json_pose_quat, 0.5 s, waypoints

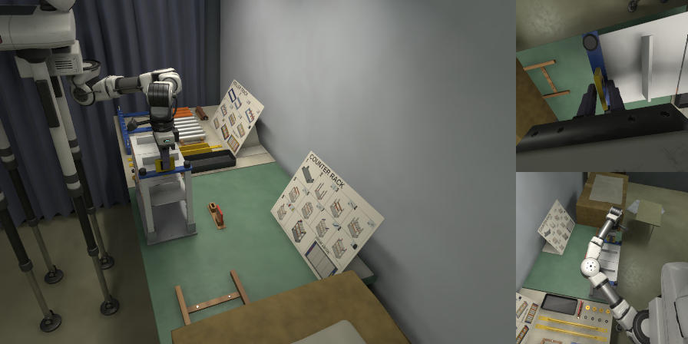R 438 -560 319, -2 -1 -100, 0 100 -1, 21. Base. Camera 304 -1512 908, 37 75 -55, 92 -40 6
{"arm": {"position": [0.438, -0.560, 0.319], "rotation": [0.009, 0.001, -1.000, 0.004], "gripper": 0.021}, "base": [0.000, 0.000, 0.000]}

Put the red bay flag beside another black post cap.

{"arm": {"position": [0.483, -0.556, 0.376], "rotation": [0.025, 0.101, -0.995, 0.000], "gripper": 0.030}}
